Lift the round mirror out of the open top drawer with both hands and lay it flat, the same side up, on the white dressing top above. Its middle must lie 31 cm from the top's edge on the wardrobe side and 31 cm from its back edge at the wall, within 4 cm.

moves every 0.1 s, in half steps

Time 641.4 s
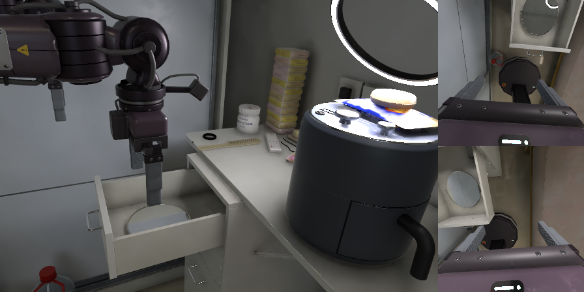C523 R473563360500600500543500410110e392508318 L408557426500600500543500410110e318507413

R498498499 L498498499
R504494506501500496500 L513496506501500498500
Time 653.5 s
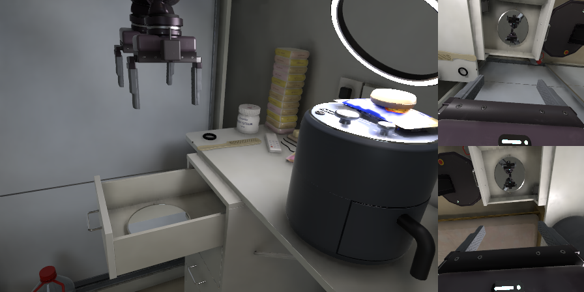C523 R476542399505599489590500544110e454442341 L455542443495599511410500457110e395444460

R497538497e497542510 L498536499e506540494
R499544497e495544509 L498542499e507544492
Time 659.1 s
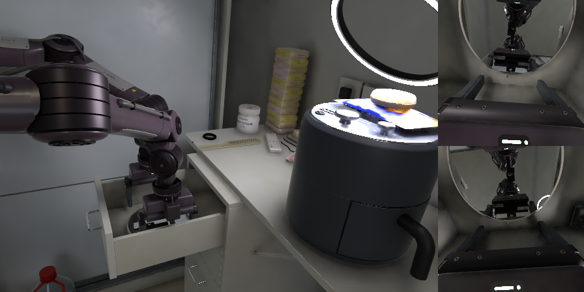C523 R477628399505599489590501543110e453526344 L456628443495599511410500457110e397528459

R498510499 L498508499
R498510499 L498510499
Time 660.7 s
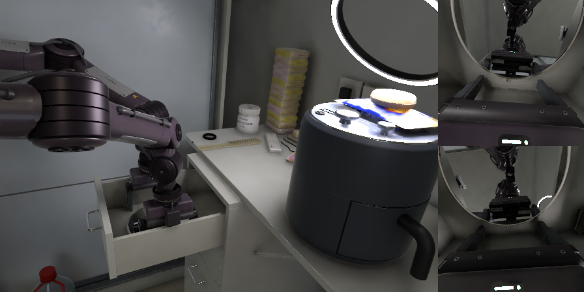C523 R477632399505599489590500543110e453528345 L456632443495599511410500457110e397530458

R497498497500500500470 L498498499500500500470
hold
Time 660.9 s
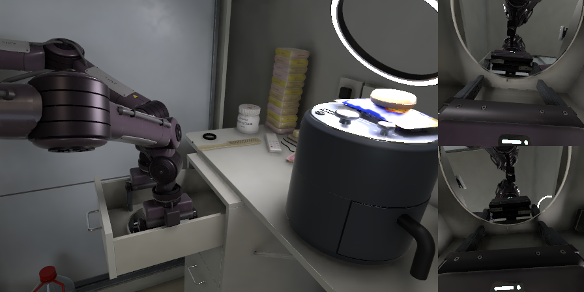C523 R477632399505599489590500543106e453528345 L456632443494599511410500457104e397530458

R498498499500500500460 L498498499500500500460
R498498499500500500460 L496498499500500500460
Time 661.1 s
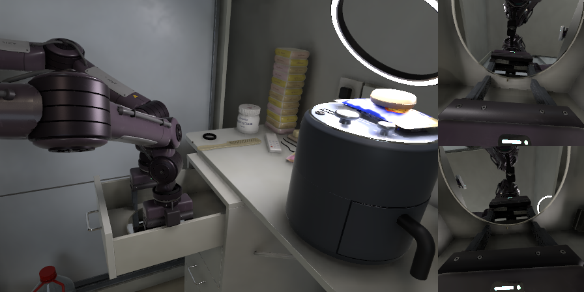C523 R477632399505599489590500543077e453528345 L456632444494599511410500457075e397530458

R499498497500500500460 L496498499500500500460
R499498497500500500467 L498498499500500500469
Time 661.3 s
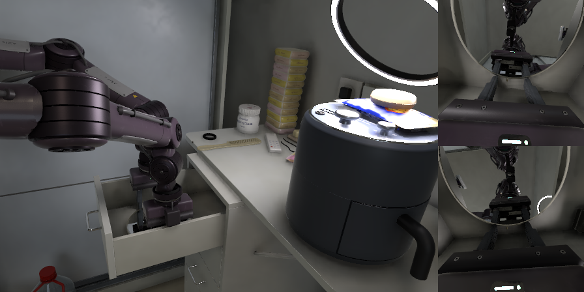C523 R477632399505599489590500543048e453528345 L456632444494599511410500457047e397530458

hold
L499498497
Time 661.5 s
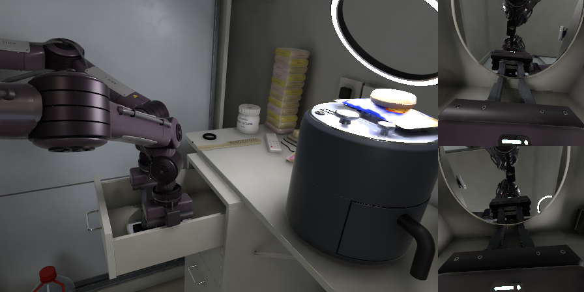C523 R477632399505599489590500543030e453528345 L456632444494599511410500457030e397530458

R498498499500500500470 L499498497500500500470
hold
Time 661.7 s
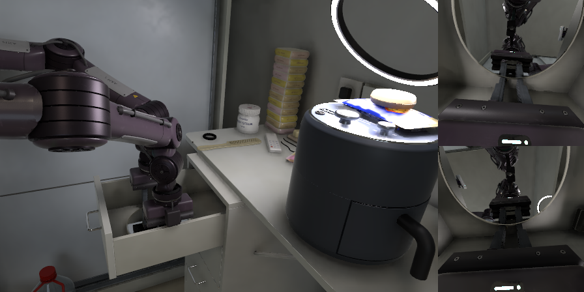C523 R477632399505599489590500543015e453528345 L456632443494599511410499457016e397530458

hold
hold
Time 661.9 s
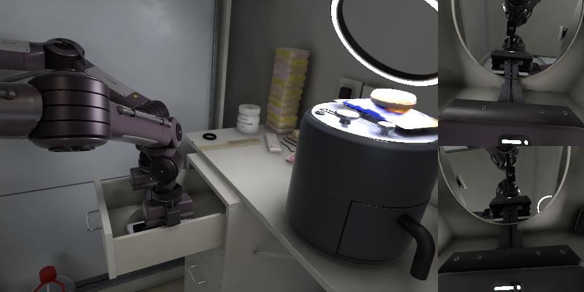C523 R477632399505599489590500543003e453528345 L456632443494599511410499457003e397530457

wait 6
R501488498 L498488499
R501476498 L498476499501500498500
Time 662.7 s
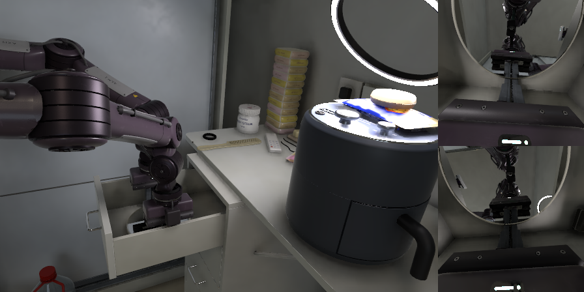C523 R477631399505599489590500543003e453528345 L456631443494599511410499457003e397530458

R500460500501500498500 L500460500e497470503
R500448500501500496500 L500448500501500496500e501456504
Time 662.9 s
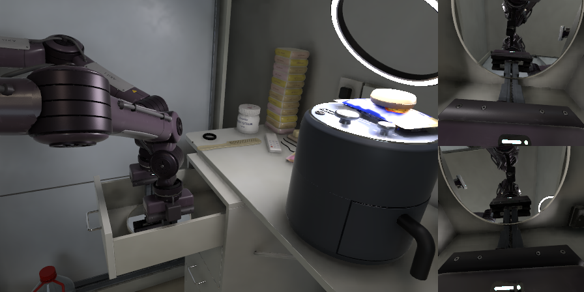C523 R477627400505599489590500543004e453525344 L456627444495599511410500457004e397526459

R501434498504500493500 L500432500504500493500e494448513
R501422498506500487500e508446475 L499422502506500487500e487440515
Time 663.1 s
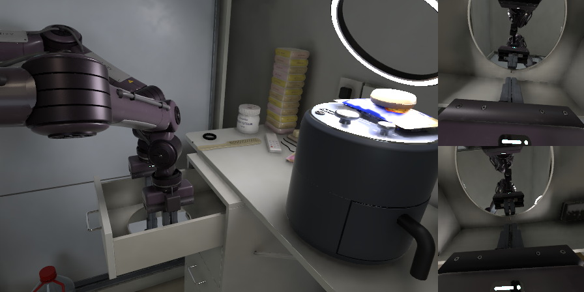C523 R478620400508599491590497543000e454521341 L456620444498599512410504457000e395520461

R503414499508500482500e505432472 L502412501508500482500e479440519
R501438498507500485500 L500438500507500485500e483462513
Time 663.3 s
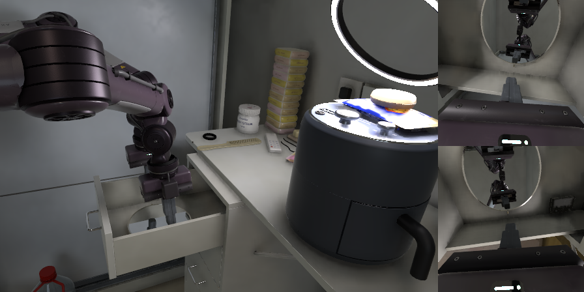C523 R478611400515599494590489543000e455513337 L457611444505599516410511457000e393513463

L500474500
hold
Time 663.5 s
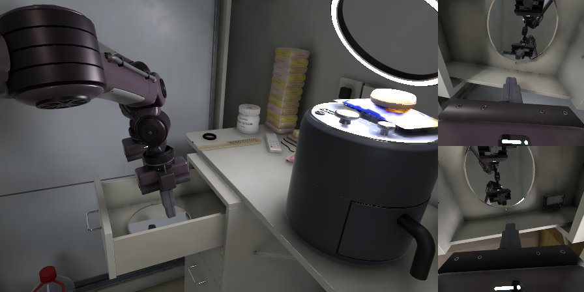C523 R478607400518598495589486543000e455511336 L457607444508598517411514457000e391511464

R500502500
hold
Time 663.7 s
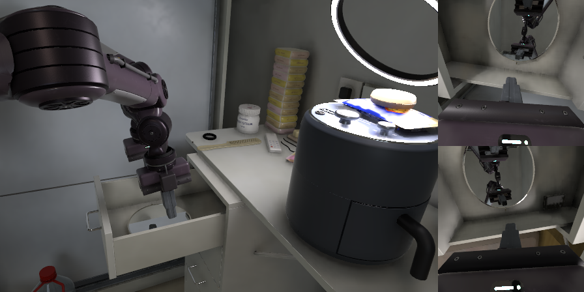C523 R478608400517598495589486543000e455511336 L457608444507598517411514457000e392511464

hold
R497518497499500504540 L496516499499500504540
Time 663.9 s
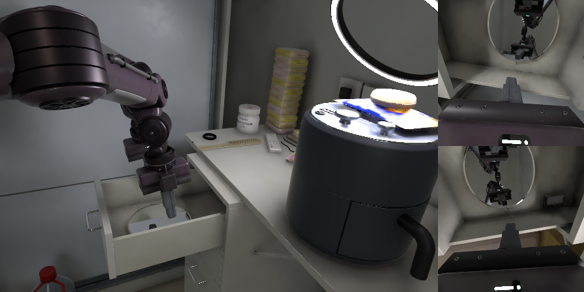C523 R478608400518598495589486543000e455511336 L457608444507598517411514457000e392511464

R497540497496500507540 L496540499496500507540
R497560497494500511540 L496560499494500511540
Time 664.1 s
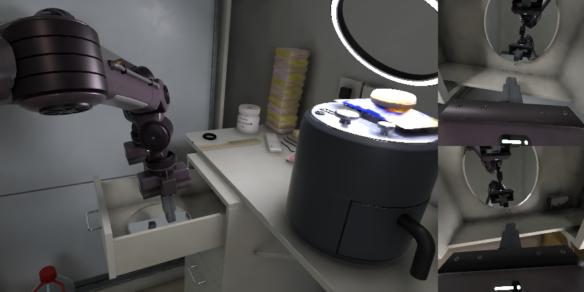C523 R478612399515599493590489543000e455514338 L457612444505599515410511457000e393514463

R494566498494500513540 L494568498493500515540
R495556496494500513540 L495558496496500513540
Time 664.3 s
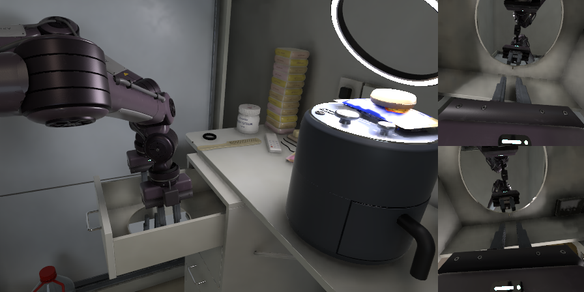C523 R478620399510599491590495543029e454519341 L456620444499599512410504457026e395519461

R494538498497500510540 L495538496498500508540
R496518499499500504540 L496518499497500503540
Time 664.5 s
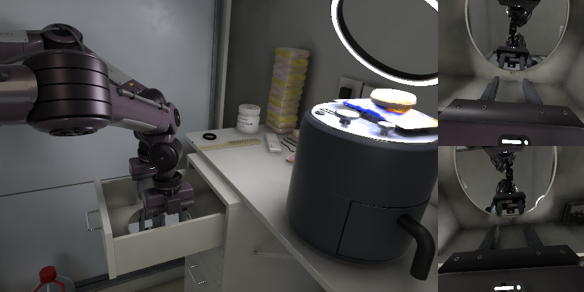C523 R477625399505599489590500543058e453522343 L456625444495599511410501457055e397522458

R497504497500500500540 L496504499500500500540
R499500497501500498538 L498498499500500500540
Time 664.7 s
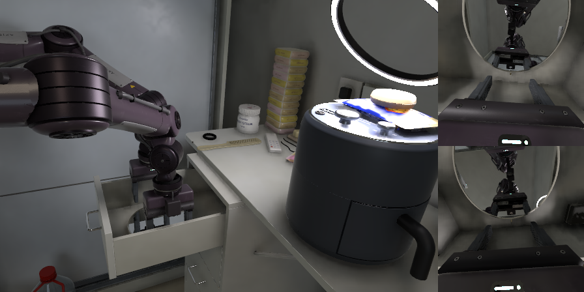C523 R477625399505599489590500543087e453523344 L456625444495599511410500457084e397522458

L498498499500500500500
R498498499500500500500
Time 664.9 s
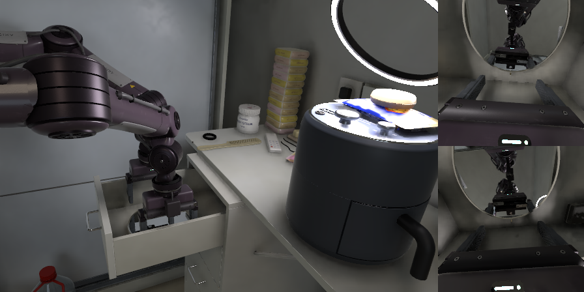C523 R477626399506599489590499543110e453523344 L456625444495599511410500457109e397522458

R498498499
R498500499 L498500499
